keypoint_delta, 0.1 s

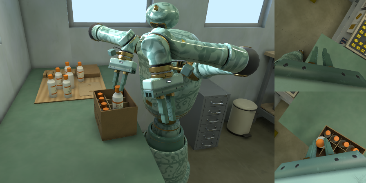R -69 372 815, -20 89 -41, -90 0 44, 25. L 102 323 511, 20 94 -29, -84 1 -54, 16. Base. Camera 617, 2 43 90, 100 -4 0

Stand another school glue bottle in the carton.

R500531500477501512521501490 L500500500 B500500500
